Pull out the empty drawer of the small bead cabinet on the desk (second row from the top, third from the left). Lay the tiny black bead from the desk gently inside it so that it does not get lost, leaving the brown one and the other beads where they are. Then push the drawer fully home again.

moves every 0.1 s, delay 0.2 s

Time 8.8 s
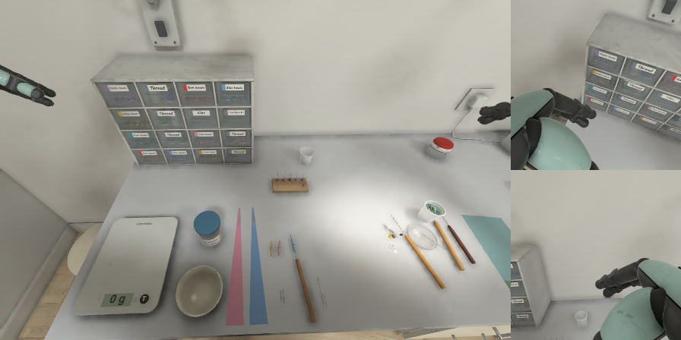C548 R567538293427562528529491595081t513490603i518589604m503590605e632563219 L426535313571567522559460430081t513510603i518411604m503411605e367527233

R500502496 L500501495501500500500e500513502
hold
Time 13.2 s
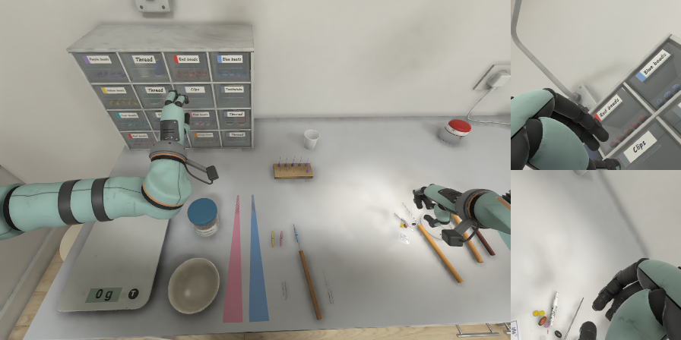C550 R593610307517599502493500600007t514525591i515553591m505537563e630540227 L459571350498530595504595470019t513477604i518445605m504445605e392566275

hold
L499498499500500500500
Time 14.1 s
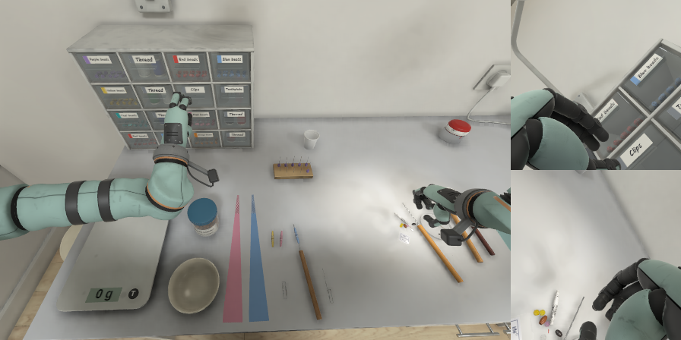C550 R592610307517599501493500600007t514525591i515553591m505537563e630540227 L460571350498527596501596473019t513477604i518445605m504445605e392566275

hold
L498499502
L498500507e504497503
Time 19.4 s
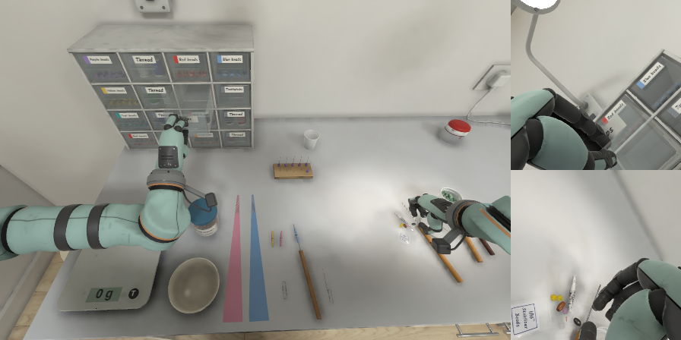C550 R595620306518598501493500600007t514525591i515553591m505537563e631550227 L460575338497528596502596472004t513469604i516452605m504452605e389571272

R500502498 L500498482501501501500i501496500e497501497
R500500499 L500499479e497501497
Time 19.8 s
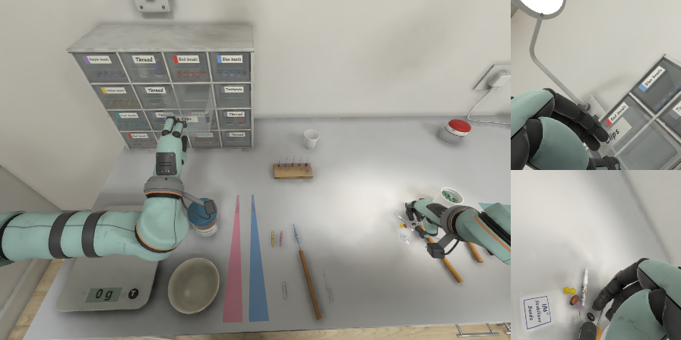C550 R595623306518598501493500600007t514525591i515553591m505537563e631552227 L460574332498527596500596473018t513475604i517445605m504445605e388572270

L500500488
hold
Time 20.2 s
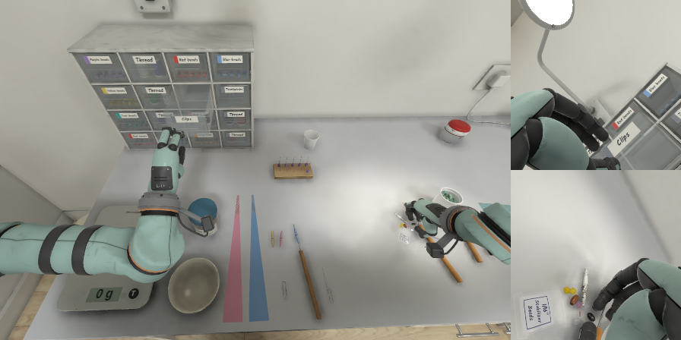C550 R595623306518598501493500600007t514525591i515553591m505537563e631552227 L460575326498527596500596473018t513475604i518445605m503445605e387574269

hold
hold
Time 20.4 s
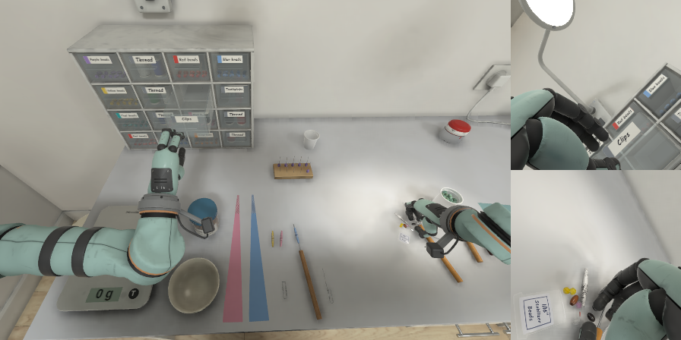C550 R595623306518598501493500600007t514525591i515553591m505537563e631552227 L460575326498527596500596473019t513476604i518445605m503445605e387574269

hold
hold
L500499499
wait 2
Rt500503500i500498501
R500498498t500505500i500495500
hold
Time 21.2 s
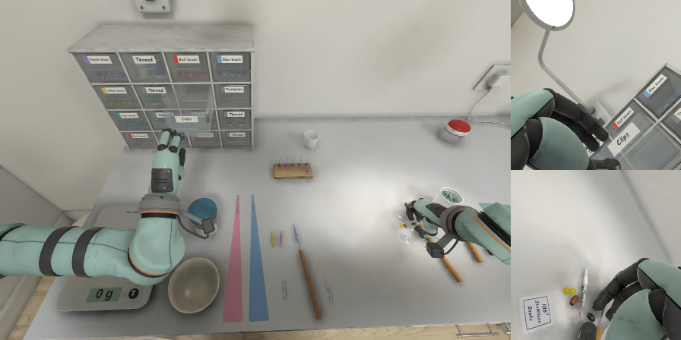C550 R595623306518598501493500600007t514526591i515553592m505537563e631552227 L460575326498527596500596473019t513476604i518445605m503445605e388574269

Ri500495500
Rt500502500i500495500
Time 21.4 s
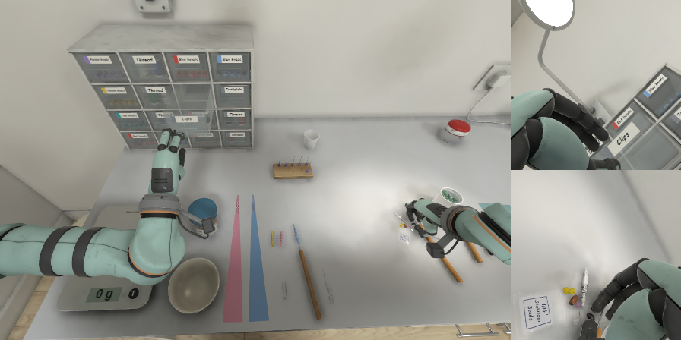C550 R595623306518598501493500600002t514529591i515549592m505537563e631552227 L460575326498527596500596473019t513476604i518445605m503445605e388574269

R499498499t500502500i500495500
Rt500503500i500495500
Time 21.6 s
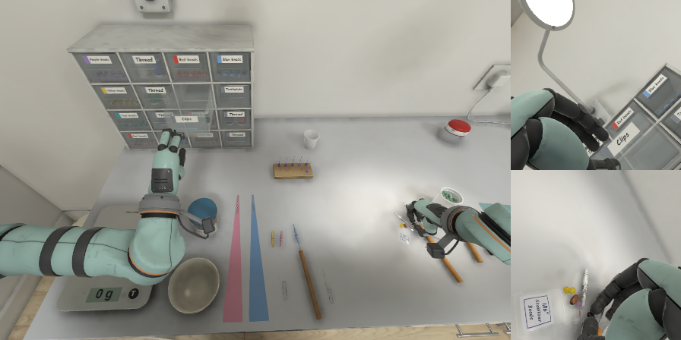C550 R595623306518598501493500600000t514530591i515547592m505537563e631552227 L460575326498527596500596473019t513476604i518445605m503445605e388574269

R500498499t500504500i500497500
Rt500501499i500499499
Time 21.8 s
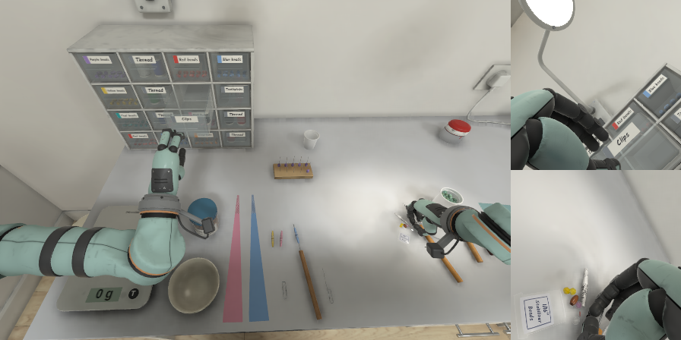C550 R595623306518598501493500600000t514531591i516544592m505537563e631552227 L460575326498527596500596473019t513476604i518445605m503445605e388574269

Rm500500498
hold
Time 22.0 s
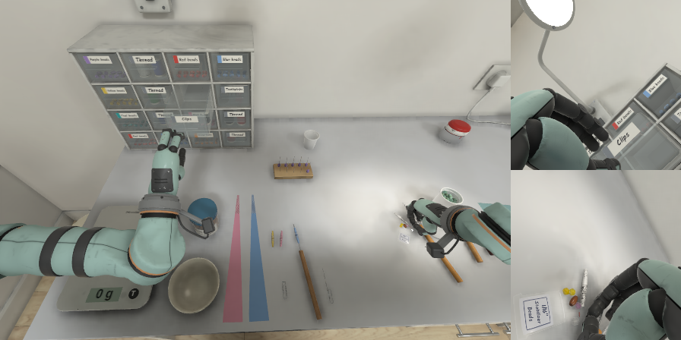C550 R595622306518598501493500600000t514531591i516544592m505537563e631552227 L460575326498527596500596473019t513476604i518445605m503445605e388574269

Rm500500497
hold
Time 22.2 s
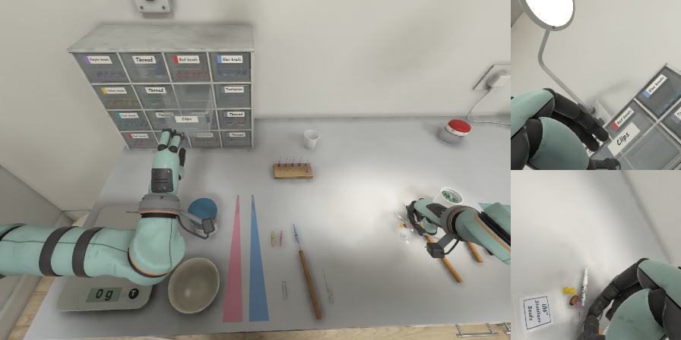C550 R595623306518598501493500600000t514531591i516544592m505537561e631552227 L460575326498527596500596473019t513476604i518445605m503445605e388574269

hold
hold
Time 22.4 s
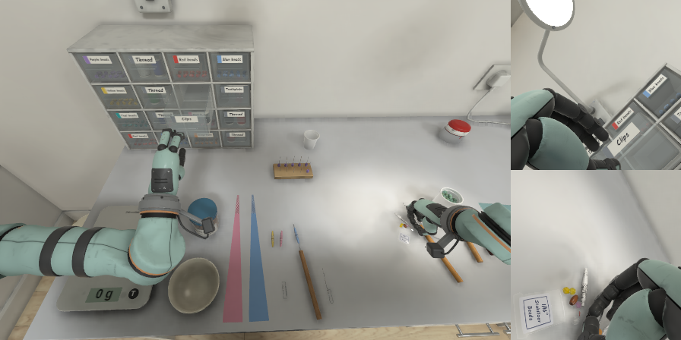C550 R595623306518598501493500600000t514531590i516544592m505537560e631552227 L460575326498527596500596473019t513476604i518445605m503445605e388574269

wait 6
R500497499
R500496499
R499494498
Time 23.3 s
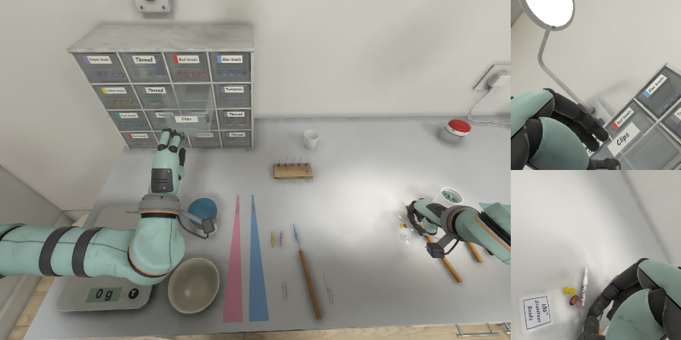C550 R595622306518598501493500600000t514531590i516544592m505537559e631552227 L460575326498527596500596473019t513476604i518445605m503445605e388574269

R499490498
R500484499
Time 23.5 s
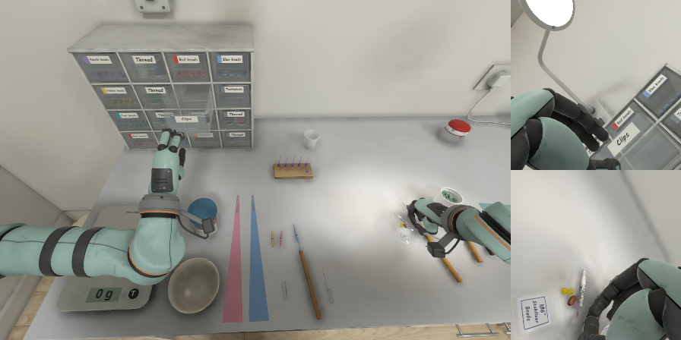C550 R595622306518598501493500600000t514531590i516544592m505537559e631551227 L460575326498527596500596473019t513476604i518445605m503445605e388574269

R501479499
R500477499e498478500
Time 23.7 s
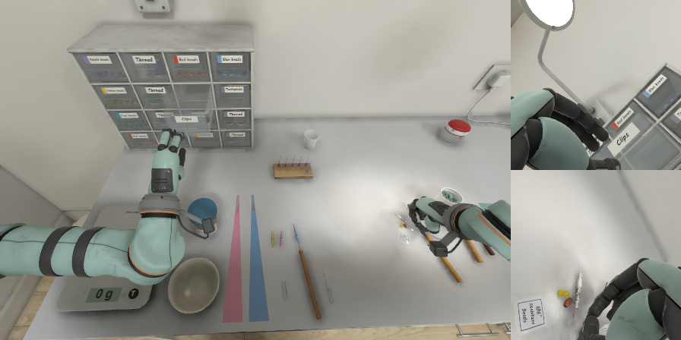C550 R595619306518598501493500600000t514531590i516544592m505537559e631547227 L460575326498527596500596473019t513476604i518445605m503445605e388574269

R500477498e497480499
R500481498
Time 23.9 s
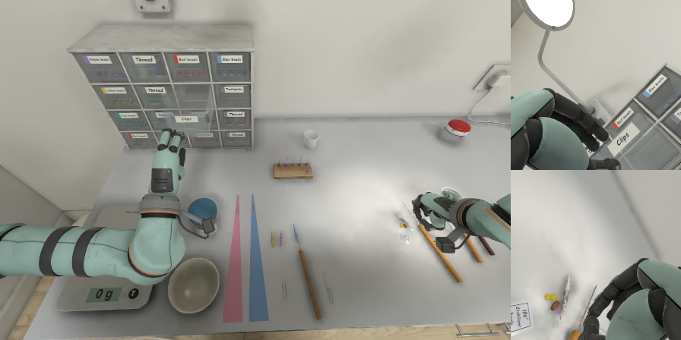C550 R595614306518598501493500600000t514531590i516544592m505537559e630542227 L460575326498527596500596473019t513476604i518445605m503445605e388574269

R499487498
hold
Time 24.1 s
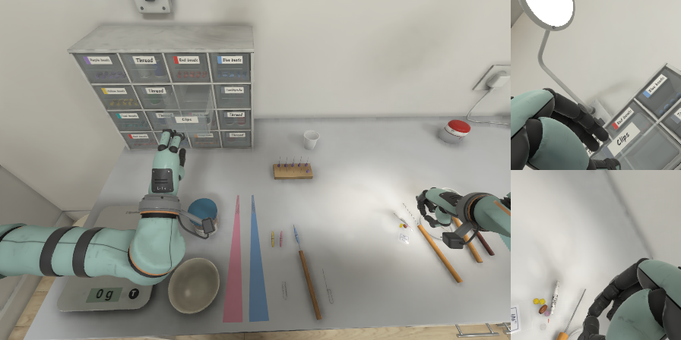C550 R595610306518598501493500600000t514531590i516544592m505537559e630539227 L460575326498527596500596473019t513476604i518445605m503445605e388574269

hold
hold
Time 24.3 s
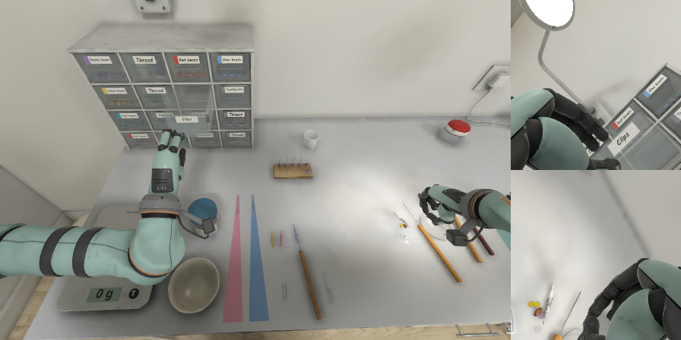C550 R595609306518598501493500600000t514531590i516544592m505537559e630539226 L460575326498527596500596473019t513476604i518445605m503445605e388574269

R500497498
R499497498
R495495500501499502500
R489492503501499505500 L499499499
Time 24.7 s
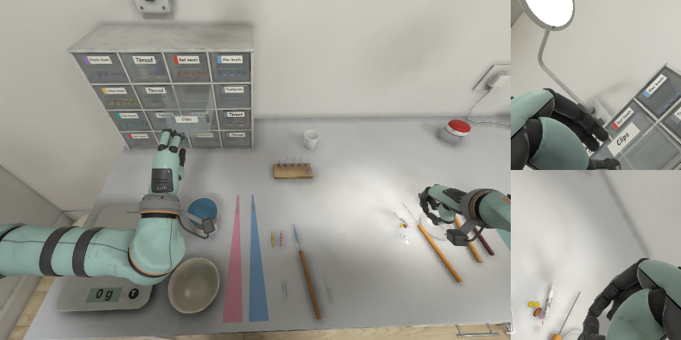C550 R595609306518598501493500600000t514531590i516544592m505537559e630539226 L460575326498527596500596473019t513476604i518445605m503445605e388574269

R480488507502498508500
R471483511503496512500e499502510
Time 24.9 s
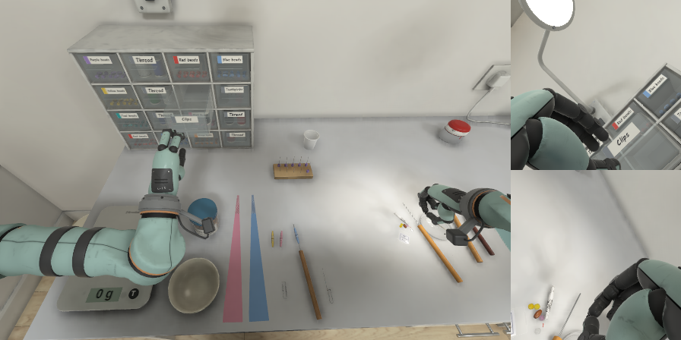C550 R592608307514599502492499600000t514531590i516544592m505537559e630538227 L460575326498527596500596473019t513476604i518445605m503445605e387574269

R463480514504496515500e501520512
R458478517504495517500e503533514
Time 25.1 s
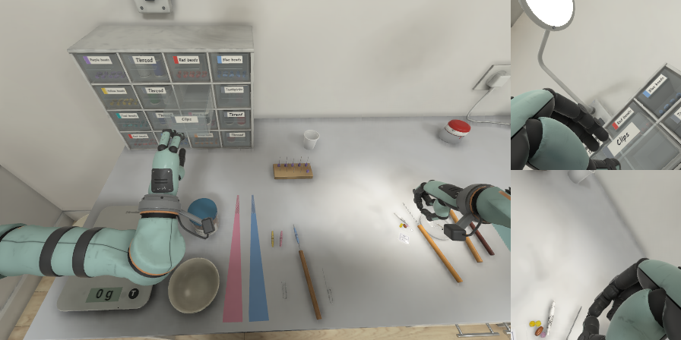C550 R588606309508600504490497599000t514531590i516544592m505537559e629538229 L460575326498527596500596473019t513476604i518445605m503445605e387574269

R455477518504495518500
R455478518505495519500
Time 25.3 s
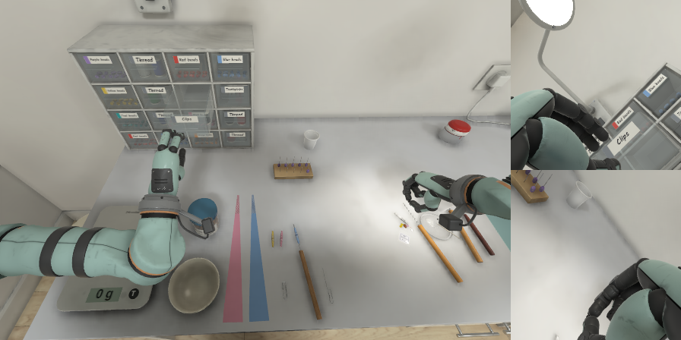C550 R579601313496600507488493599000t514531590i516544592m505537559e630544232 L460575326498527596500596473019t513476604i518445605m503445605e388574269

R455478518505495519500
R455478518505495518500
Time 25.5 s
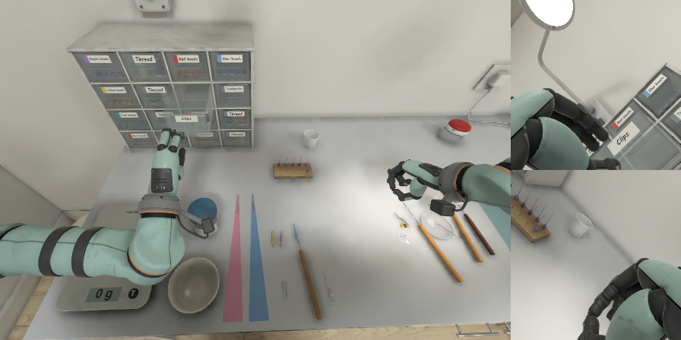C550 R569597317483598509485488598000t514531590i516544592m505537559e629552236 L460575326498527596500596473019t513476604i518445605m503445605e387574268

R454478518505495518500
R454478518504495518500
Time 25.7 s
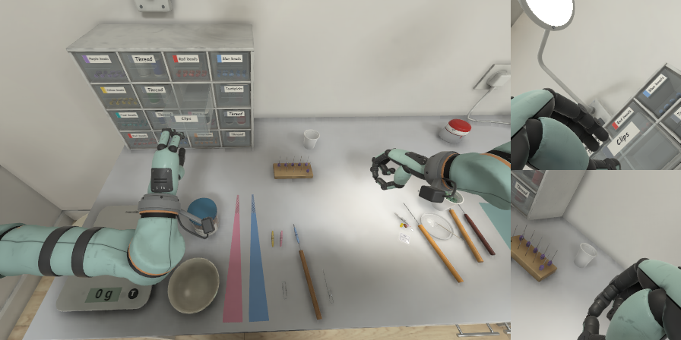C550 R558592322469594512484483597000t514531590i516544592m505537559e627560242 L460575325498527596500596473019t513476604i518445605m503445605e387574268

R454478518503496515500
R453479517503497510500e472524538
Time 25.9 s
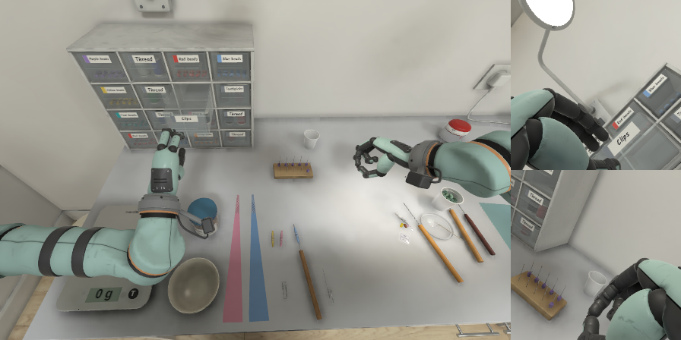C550 R548587326456589513483477596000t514531590i516544592m505537559e624567249 L460575325498527596500596473019t513476604i518445605m503445605e388574268

R452479516501498504500e468513543
R451478515499499499500e464499548
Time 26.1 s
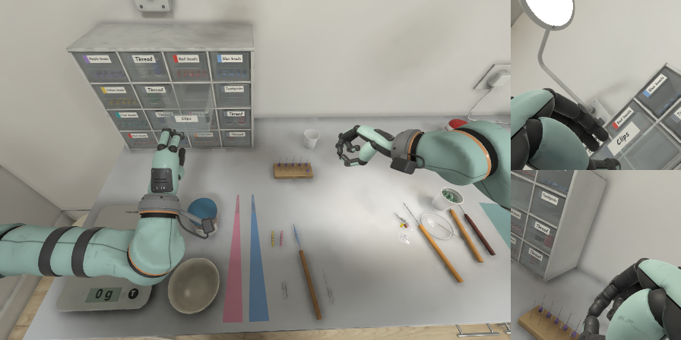C550 R537583330447584513482474595000t514531590i516544592m505537559e618571257 L460575325498527596500596473019t513476604i518445605m503445605e388574268

R450477514498501494500e459487550
R450477514497501491500
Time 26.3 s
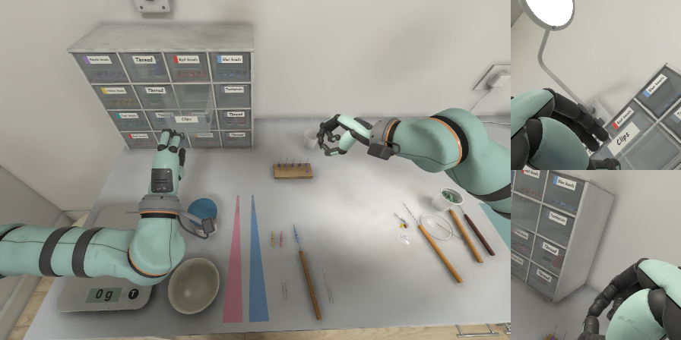C550 R527579334446583512481474595000t514531590i516544592m505537559e610571268 L460575326498527596500596473019t513476604i518445605m503445605e388574268

R449478514497501491500
R449478513497501491500
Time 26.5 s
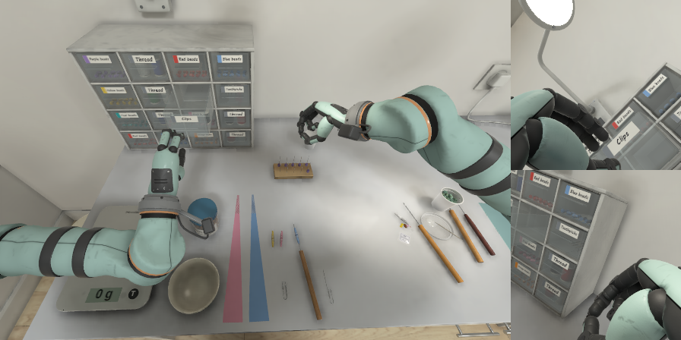C550 R516574337451586511480477595000t514531590i516544592m505537559e601566278 L460575326498527596500596473019t513476604i518445605m503445605e388574268

R450478513497501490500
R450479514497502490500e444459526
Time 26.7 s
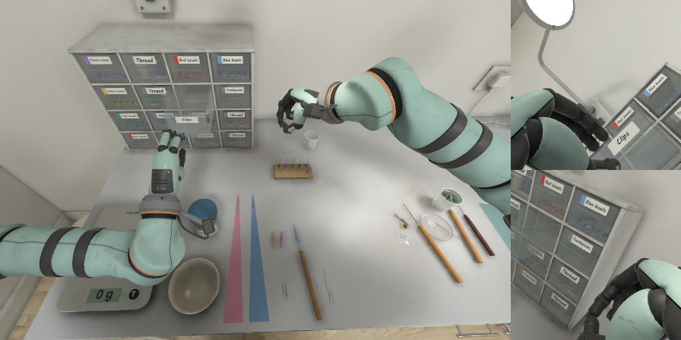C550 R505570340457590508478481596000t514531590i516544592m505537559e590559287 L460575326498527596500596473019t513476604i518445605m503445605e388574268

R450481513498503490500i500498499e442456519
R452485513500504489500e440457511
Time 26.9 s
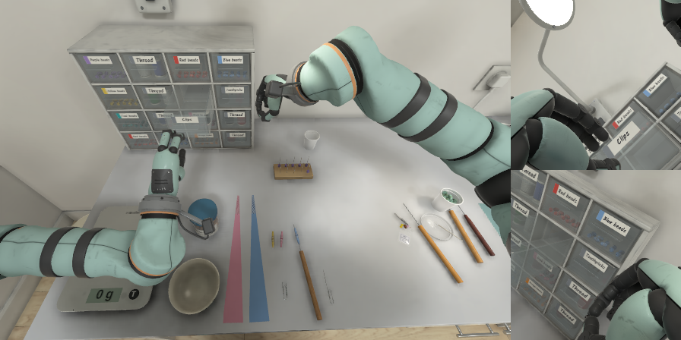C550 R494566343464593506477485596000t514531590i516544592m505537559e578550293 L460575325498527596500596473019t513476604i518445605m503445605e388574268

R453492512502505488500e438460503
R455497511503507487500e432468497
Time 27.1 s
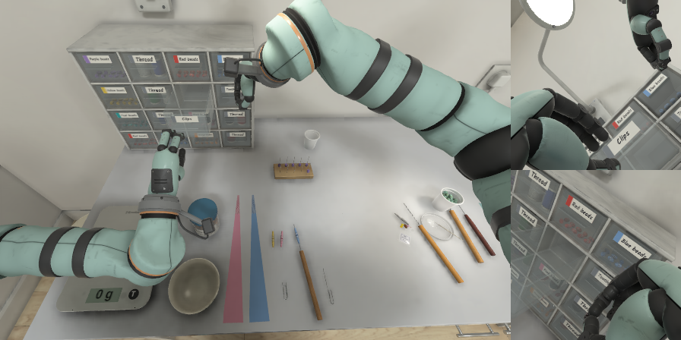C550 R483562346472596505478489597000t514531590i516544591m505537559e565540295 L460575325498527596500596473019t513476604i518445605m503445605e388574268

R461502510504508488500e434477492
R467504509505508489500e440486487
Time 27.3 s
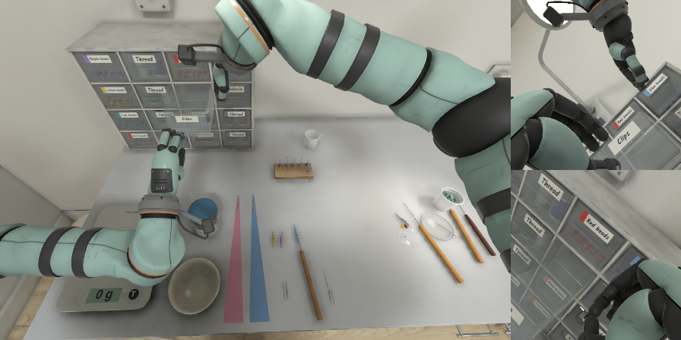C550 R473561349482598507481490598000t514531590i516544591m505537559e551532295 L460575325498527596501596473019t513476604i518445605m503445605e388574268

R477503506504506492500e454497488
R487502503503504496500
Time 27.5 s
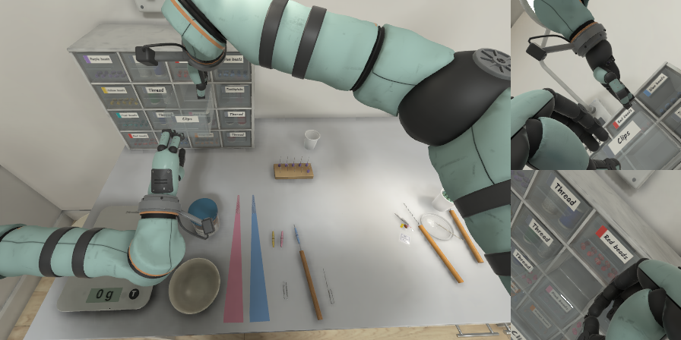C550 R465562351492599510486489598000t514531590i516544591m505537559e538528292 L460575325498527596501596473019t513476604i518445605m503445605e388574268

R496501501502502498500
R500500499
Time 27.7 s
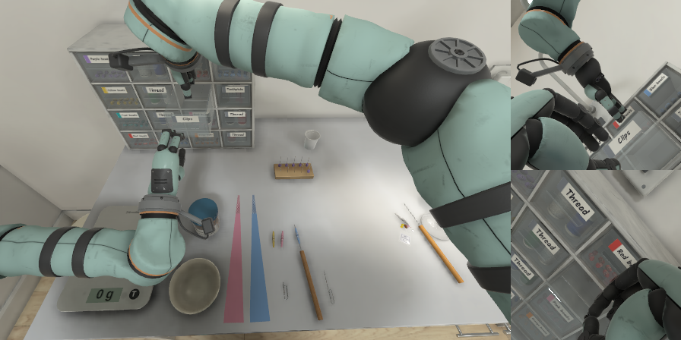C550 R461563353498599513489487599000t514531590i516544591m505537559e532528290 L461575325498527596501596473019t513476604i518445605m503445605e389574268

hold
hold
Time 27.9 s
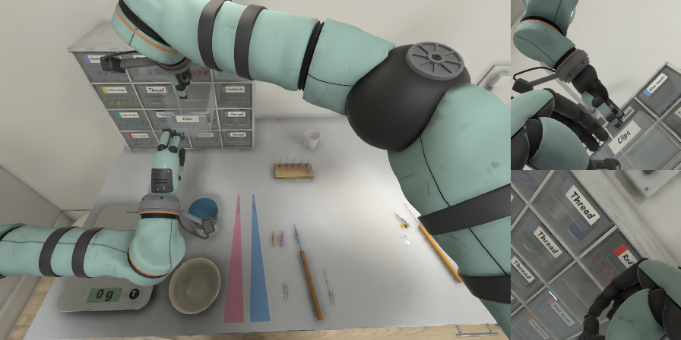C550 R460563353499599514490486599000t514531590i516544591m505537559e530528290 L461575325498527596501596473019t513476604i518445605m503445605e388574268

hold
hold
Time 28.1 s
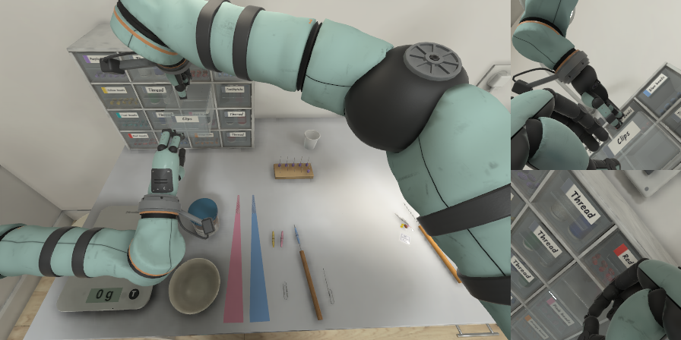C550 R460563353499599514490486598000t514531590i516544591m505537559e530528290 L460575325498527596501596473019t513476604i518445605m503445605e388574268

R502498498
R503497498
hold
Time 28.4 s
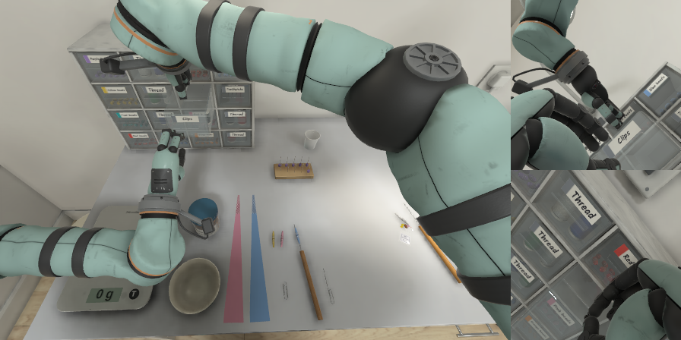C550 R460563353499599514490486598000t514531590i516544591m505537559e530528290 L460575325498527596501596473019t513476604i518445605m503445605e388574268

R502498498
hold
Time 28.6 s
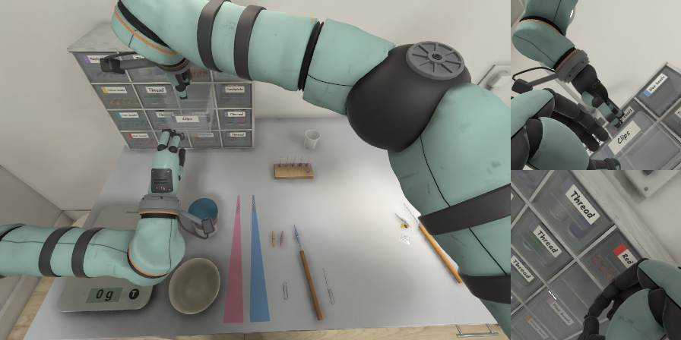C550 R460563353499599514490486598000t514531590i516544591m505537559e531528290 L461575325498527596500596473019t513476604i518445605m503445605e388574268

hold
R501501500499500500500
R501505501
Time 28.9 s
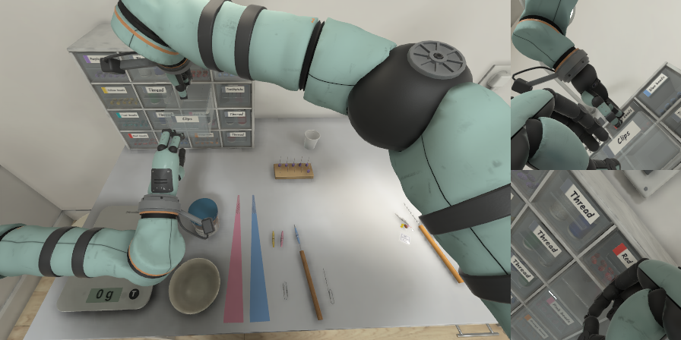C550 R460563353499599514490486598000t514531590i516544591m505537559e531528290 L461575325498527596501596473019t513476604i518445605m503445605e388574268

R501510502497500500500
R501516503496500500500
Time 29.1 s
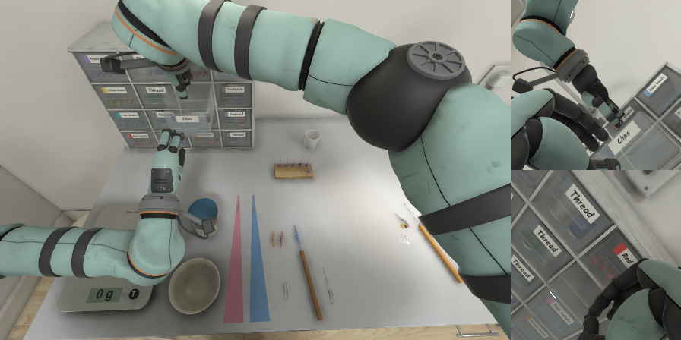C550 R460564353499599513490487599000t514531590i516544591m505537559e530529290 L461575325498527596501596473019t513476604i518445605m503445605e388574268

R501520504495500500500
R501522506495500500500e489512497
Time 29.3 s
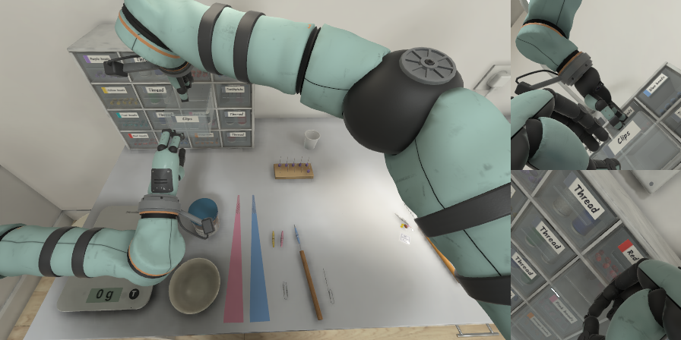C550 R460567354499599510490490599000t514531590i516544591m505537559e529531290 L460575325498527596501596473019t513476604i518445605m503445605e388574268

R501521505497500500500
R501518504498500500500
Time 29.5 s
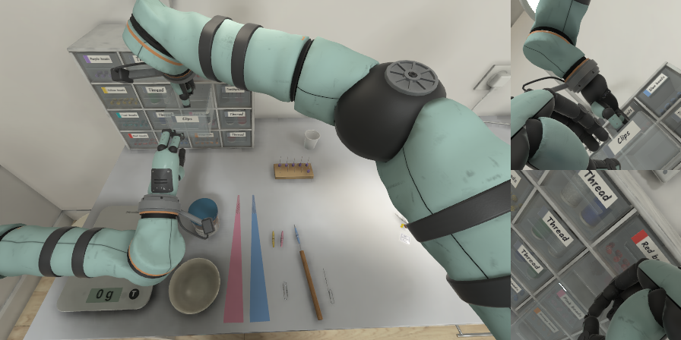C550 R460572355499600506490494599000t514531590i516544591m505537559e527533290 L461575325498527596501596473019t513476604i518445605m503445605e388574268

R501516503
R502513502
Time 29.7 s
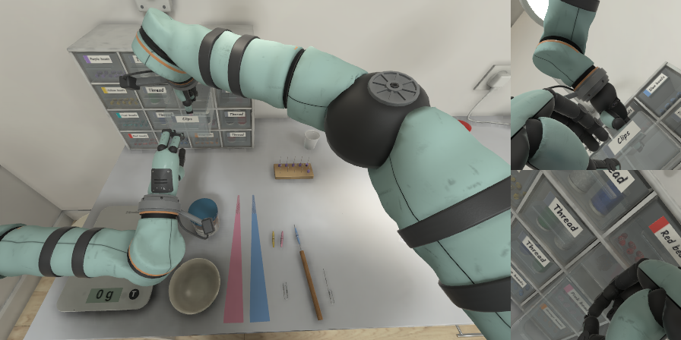C550 R460577356499600504490496599000t514531590i516544591m505537559e525536289 L461575325498527596501596473019t513476604i518445605m503445605e388574268

R502509500
R501505500
